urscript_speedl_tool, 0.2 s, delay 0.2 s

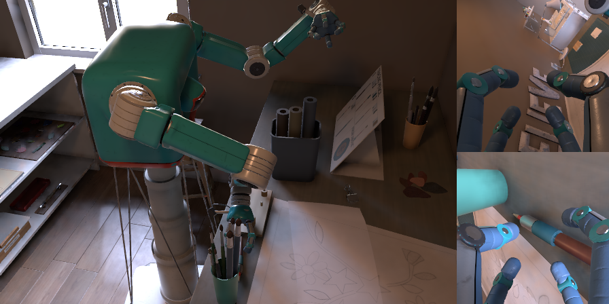R -2 987 875, -5 62 -78, 73 55 39, 48, tips 0 -26 123, 43 0 125, 0 35 125, -26 0 124. L 280 484 1257, -9 1 -100, -96 27 9, 39, tips 0 26 123, 26 0 123, 0 -27 123, -27 0 124. Base. Camera 1031, -2 59 81, 100 4 0

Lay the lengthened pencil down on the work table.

speedl(in_tool([-0.071, -0.071, -0.192, 0.00, 0.00, 0.00]), a=5) # right
rq_move(175) # right
set_thumb([0.000, 0.000, 0.000]) # right
set_index([-0.010, 0.000, -0.001]) # right
set_middle([0.000, 0.000, 0.000]) # right
set_ring([0.000, 0.000, 0.000]) # right
speedl(in_tool([0.000, 0.000, 0.000, 0.00, 0.00, 0.00]), a=5) # left
rq_move(176) # left
set_thumb([0.000, 0.000, 0.000]) # left
set_index([0.000, 0.000, 0.000]) # left
set_middle([0.000, 0.000, 0.000]) # left
set_ring([0.000, 0.000, 0.000]) # left
set_base([0.000, 0.000, 0.00])
